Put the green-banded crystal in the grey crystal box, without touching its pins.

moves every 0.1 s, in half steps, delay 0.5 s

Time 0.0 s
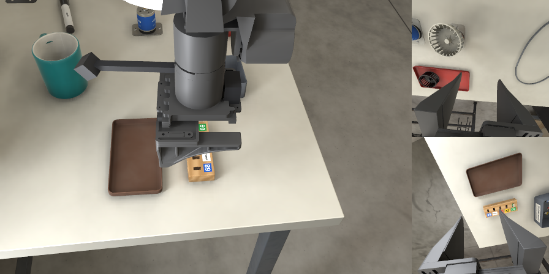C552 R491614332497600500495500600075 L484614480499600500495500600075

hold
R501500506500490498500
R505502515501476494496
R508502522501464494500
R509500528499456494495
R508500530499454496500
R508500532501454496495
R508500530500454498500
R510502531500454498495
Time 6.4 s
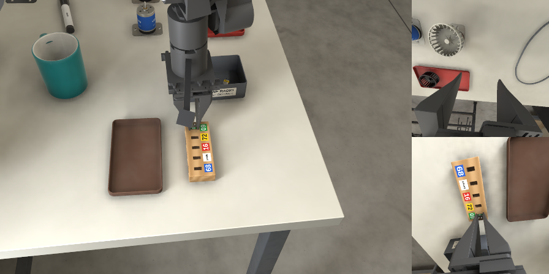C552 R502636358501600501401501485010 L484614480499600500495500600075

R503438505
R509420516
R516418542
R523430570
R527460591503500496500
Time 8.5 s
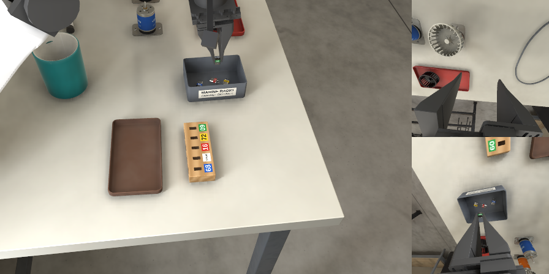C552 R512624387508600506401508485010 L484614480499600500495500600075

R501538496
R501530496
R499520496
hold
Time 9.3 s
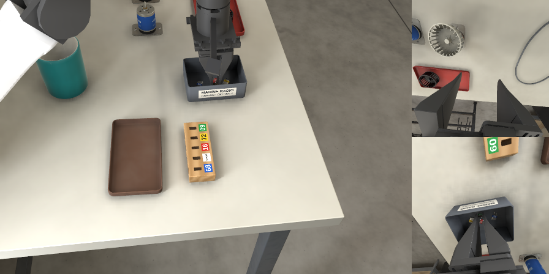C552 R512638384501600501401501485010 L484614480499600500495500600075

hold
R500500498
R500482498
R503458495500500500500
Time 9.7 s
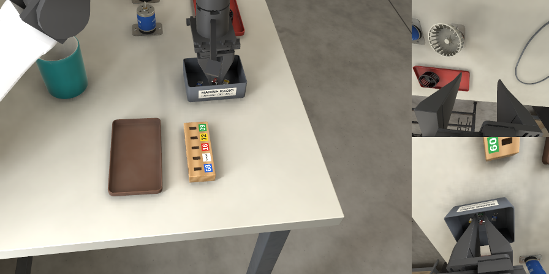C552 R512638384501600500401501485023 L484614480499600500495500600075

R503428496504500493500
R502408498507500485500
R502402498510500482500
R504406499510500482500
R500434498507500487500
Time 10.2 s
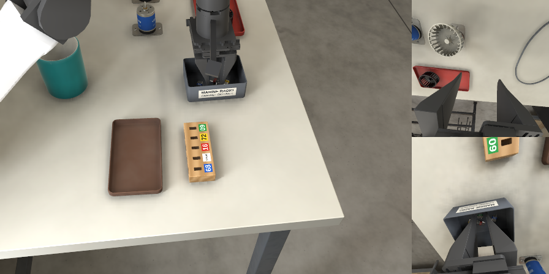C552 R511638384500600500401500485023 L484614480499600500495500600075

hold
hold
hold
hold
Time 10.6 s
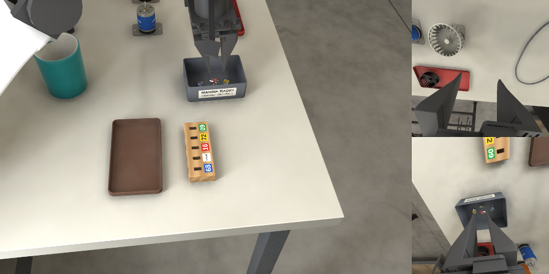C552 R512623384508600504402508485023 L484614480499600500495500600075

hold
hold
hold
hold
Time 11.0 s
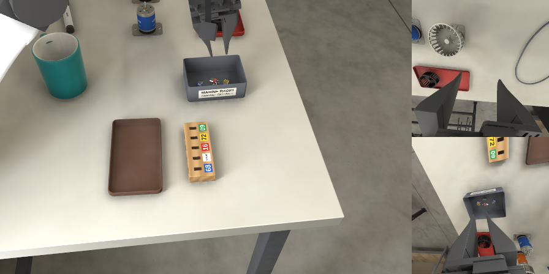C552 R512617384512599507402512485023 L484614480499600500495500600075

hold
hold
hold
hold
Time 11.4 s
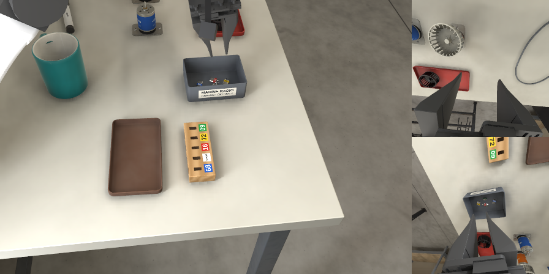C552 R512617384512599507402512485023 L484614480499600500495500600075

hold
hold
hold
hold
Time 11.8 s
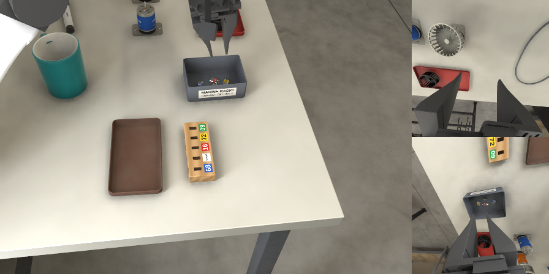C552 R512617384512599507402512485023 L484614480499600500495500600075

done
